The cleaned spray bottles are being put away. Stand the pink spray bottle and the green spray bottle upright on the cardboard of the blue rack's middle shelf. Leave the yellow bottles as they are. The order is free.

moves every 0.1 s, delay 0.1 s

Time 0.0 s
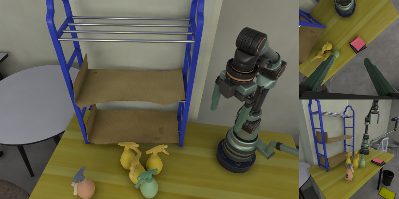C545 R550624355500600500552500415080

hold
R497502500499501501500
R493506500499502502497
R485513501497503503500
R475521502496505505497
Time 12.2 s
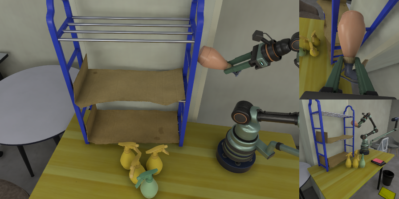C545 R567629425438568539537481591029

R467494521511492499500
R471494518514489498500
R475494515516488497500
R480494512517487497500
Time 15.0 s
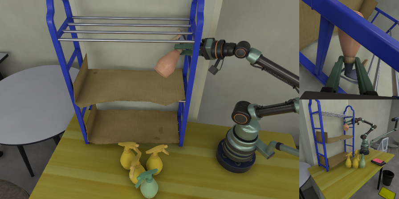C545 R524624447417529547453419466029

R488507514516496489500
R488507515515496488500
R488508515512497488500
R491507513508498490500
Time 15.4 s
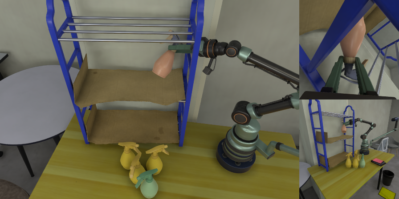C545 R519627453419531549444437446029

R494504510505499493500
R498502505503499496500
hold
hold
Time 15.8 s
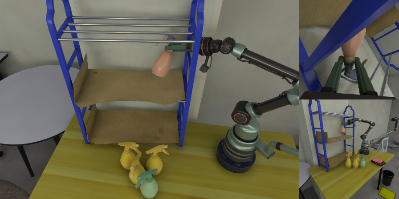C545 R517629456421536550439447441029

R495497504500501501500
R491494509500501502500
R489493511499502503500
R488493510498502504500
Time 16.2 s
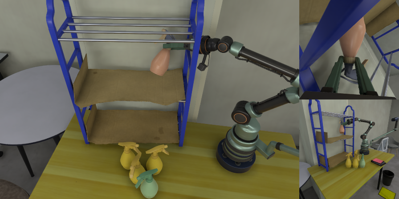C545 R514627458421534550439446442029

R489494509497502505500
R490495507496502506500
R490496506494503508500
R489497505493503508500
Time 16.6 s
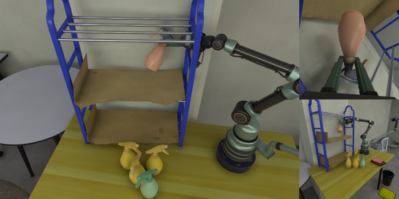C545 R510625462420531551442438447029

R488499504493502507500
R487500503495501506500
R484502503497500505500
R482504502500499503500
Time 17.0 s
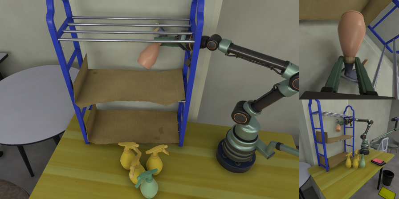C545 R504624464418527551447429454029

R478507502503497500500
R476509502506496497500
R477510498509494495500
R479511493511493494500
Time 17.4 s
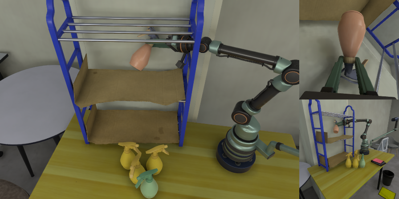C545 R495628465417526549449432448029

R483511490513492492500
R486510489514492491500
R489508490515492490500
R490507492515492489500
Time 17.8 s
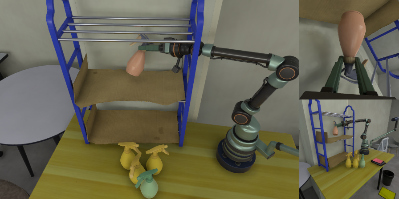C545 R488632461414527544449450431029

R491506494515492489500
R492505496514493488500
R494504497514493488500
R494504496514492488500
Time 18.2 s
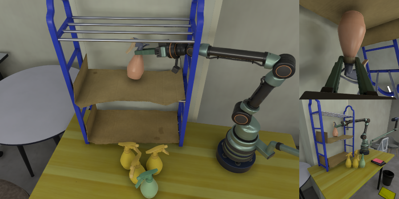C545 R485634459415533541450475417029

R495505496513492487500
R496504497511493488500
R497506498507495491500
R498507499504497495500
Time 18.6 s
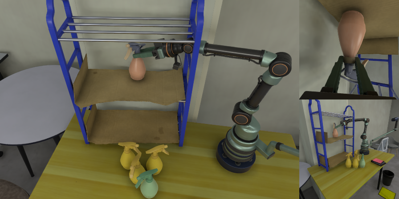C545 R483636458417541538457498410029

R499505500
hold
hold
R500501500500500500525
hold
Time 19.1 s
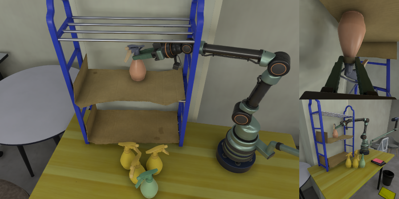C545 R483638457417542538459501409029

hold
hold
R501500500
R504499499500500502500
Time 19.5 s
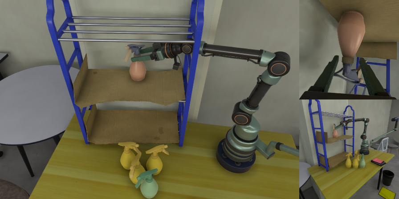C545 R483638457418542538459501409054

R509497497501501504500
R514494497503501507500
R517490499504502510500
R516485503506502512500
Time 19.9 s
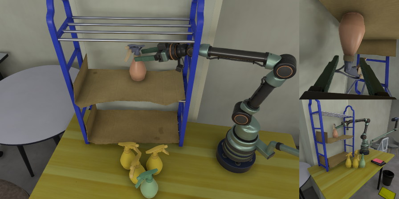C545 R487637456415535540458501409054

R513479507509502512500
R509474507512501512500
R505472505514501512500
R501474503516500510500
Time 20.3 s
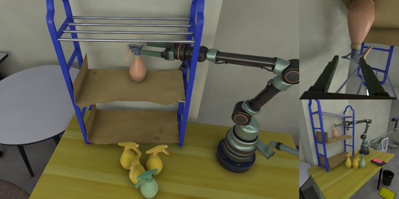C545 R492627458412513545456506411054

R499475501517500508500
R497479500518500505500
R496482500519500502500
R495486500519501500500
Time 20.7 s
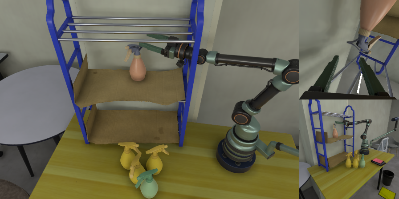C545 R491618459411493545455524414054

R494488499519501498500
R494491498518502495500
R495494497517502493500
R496498496516501490500
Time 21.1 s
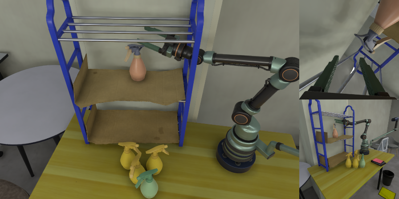C545 R489613459411485544455548425054

R497499495516501489500
R499500494515501487500
R502503494513501486500
R507506495510501485500
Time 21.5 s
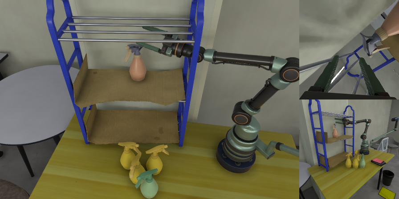C545 R488613456410491542464570438054

R513509496508501484500
R520512497505501486500
R526515498502502489500
R531515500497503493500
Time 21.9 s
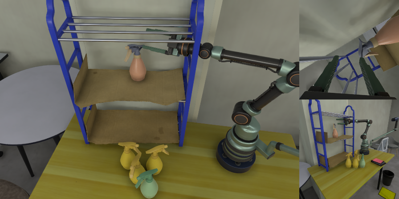C545 R494617455410506543479582446054

R534514500494504496500
R536511498490505499500
R538508496486506501500
R539504493483506502500
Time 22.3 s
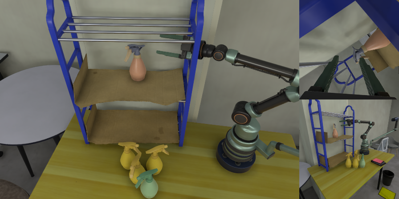C545 R509622454413514548479577439054

R538502491482506503500
R535500489482506504500
R533499487482506504500
R531498486482505504500
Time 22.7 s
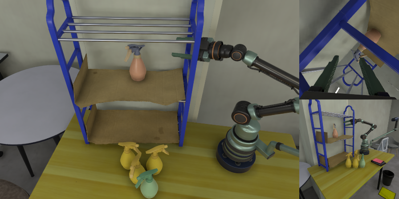C545 R524623449417522550470558424054

R530498484482505505500
R529498482482505505500
R529498480481505504500
R528498478481504504500
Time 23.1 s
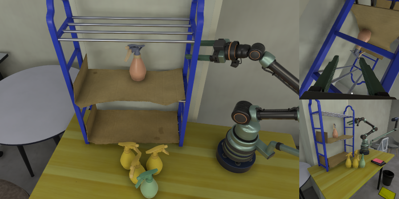C545 R537622442418530550461535415054

R527499477482503504500
R525499476483502503500
R522499477484502502500
R516499482487501502500
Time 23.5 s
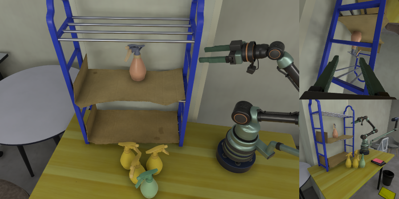C545 R548621433419537545455510411054

R510500488492500501500
R504500494
R501500498499500500500
hold
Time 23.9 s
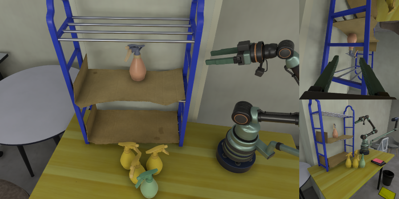C545 R552621428419541541455500411054

hold
R499502495500497499500
R498505489499494498500
R496510480499490497500
R494515472498485496500
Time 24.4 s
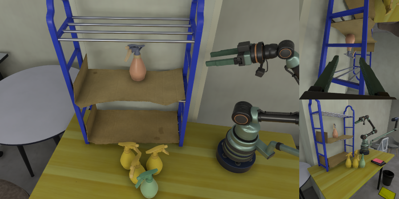C545 R552622426418542538458500409054

R493518467498482495500
R493520465498481494500
R492521465499481494500
R490522464499481493500
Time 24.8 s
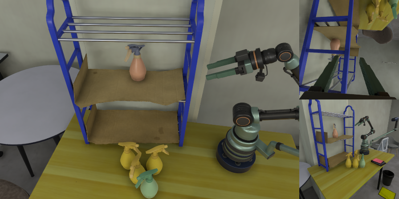C545 R549629413414548517481500402054

R486526463499481493500
R482530462500481493497
R478535462501483492497
R476538464501485492500
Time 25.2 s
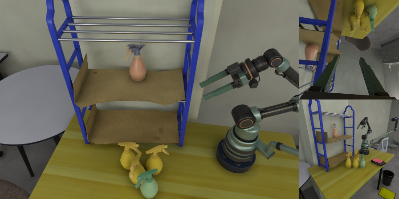C545 R543640398418557493508500400052

R474541466501488492500
R472543469502490492500
R471544471502492492500
R472545474502494493500
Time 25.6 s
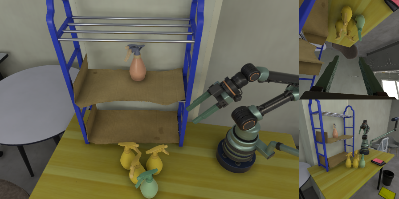C545 R532657384428567481526500403051

R472546476502495494500
R472547477502495494500
R473548478502496494500
R475548480502497494500
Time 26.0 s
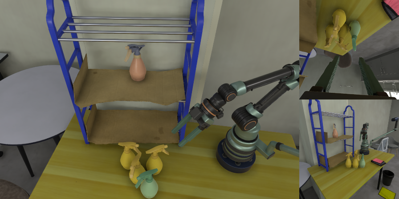C545 R521676374437574477534500406051

R477547481502497495500
R478544483502498496500
R483534487501499497500
R489521492
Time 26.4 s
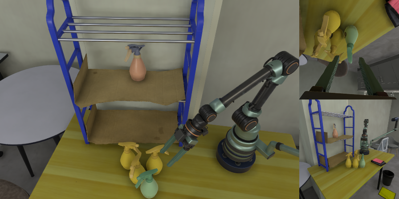C545 R511696366445580477538500408051

R494509497500500500500
hold
hold
hold
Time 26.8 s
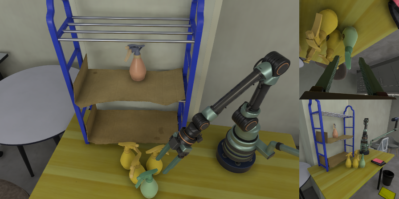C545 R508702364446581477539500408051

R500500500
hold
R497503500500500501500
R493507499499500503500
R488513498497501506500
R483519496496501510500
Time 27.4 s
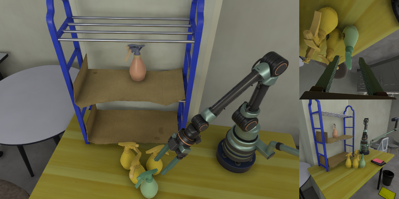C545 R506704364443579476539500408051

R479525493495500513500
R479527490494500514500
R484525490494500514500
R489521492495499513500
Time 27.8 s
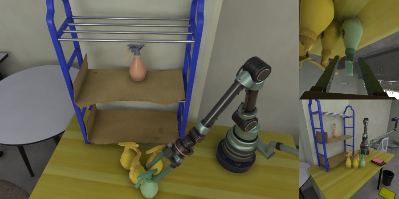C545 R498714360430566471538500408051

R494515496496499510500
R496508498497500506500
R498503499498500503500
hold
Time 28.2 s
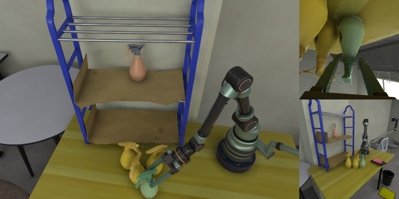C545 R496720359423555468539500408051

hold
R500500500500500500476
hold
hold
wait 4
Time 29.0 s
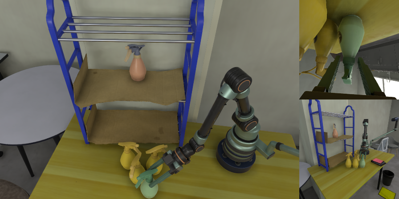C545 R496720359423554468539500408031

R500500500500500500497
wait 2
R500493498
R500485496500499499500
R501473493499500497500
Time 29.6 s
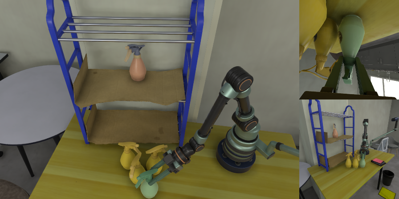C545 R496718358423555467539500408029

R502463492497501495500
R504453496493505495500
R507448501489508495500
R511449505487510494500
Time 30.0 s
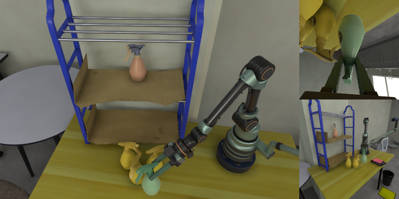C545 R497702356425557467535491407029

R512452506486511494500
R513457507485511494500
R514462507485511494500
R514467507485511494500
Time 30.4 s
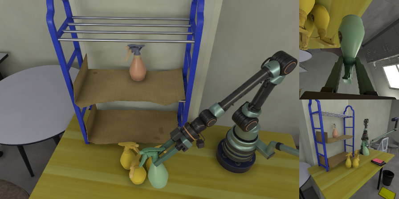C545 R502682359425557467518469407029

R514471507485511494500
R514474507485511494500
R514475507485511494500
R514476507485511494500
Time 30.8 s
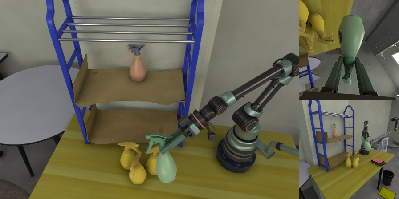C545 R508670362424556467500449414029

R513478507485511493500
R513479508485512493500
R513480509485512494500
R513481509485512494500
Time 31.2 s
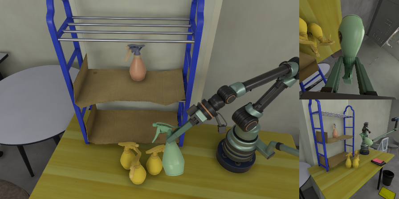C545 R514661365424556467480432429029

R513482509485512494500
R513483510486512493500
R513484510486512493500
R513485511486512494500
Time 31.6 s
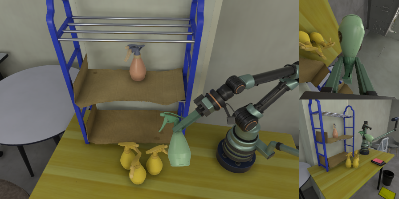C545 R520653369424557468463422449029

R513485511486512494500
R513485511486512494500
R512486511486513494500
R512487512486513494500
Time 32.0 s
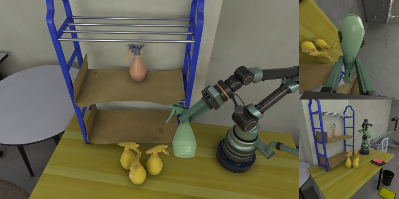C545 R525647374423557470449418474029

R513487513486513494500
R514487513487513494500
R514488513487513494500
R514488513487513494500
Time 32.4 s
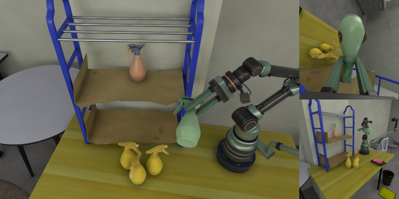C545 R531642379423558474440420501029

R514488513486513495500
R515488513486514495500
R515489514487514495500
R516489514487514495500
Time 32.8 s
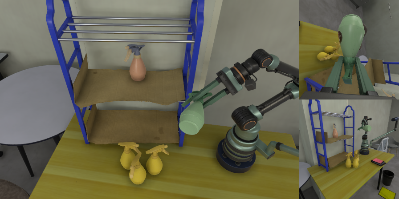C545 R537637384422559477437428529029

R517489514487514496500
R518489514487514496500
R519489514487514496500
R520490514487515496500
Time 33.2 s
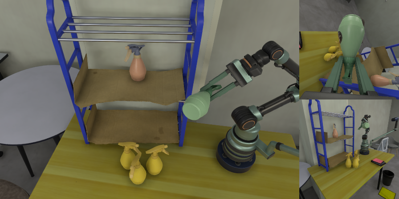C545 R544632390422560482441440554029

R521490515488515496500
R522490515488515497500
R523490515489515498500
R523491514489515498500
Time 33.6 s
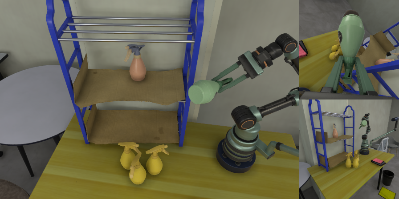C545 R554628396421561488453454575029

R521492514490515498500
R516494511493512499500
R511497507496508499500
R505499503
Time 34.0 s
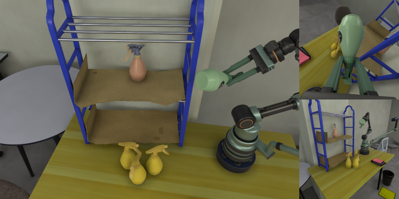C545 R562625401421561496468465588029

hold
hold
R504499502499503500500
R509498505497506500500
R514497509496510500500
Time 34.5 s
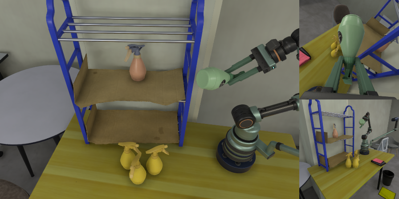C545 R563625402421562498471466589029

R517497512495514500500
R517497514494518500500
R514498515495519500500
R511498516496519499500
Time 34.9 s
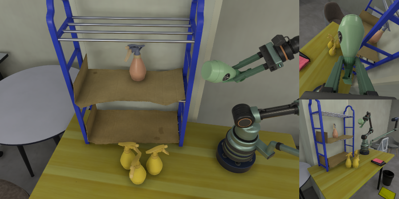C545 R569623406422562508488473596029

R508499516496519499500
R505499516496520500500
R503500517496520500500
R498501521496520500500
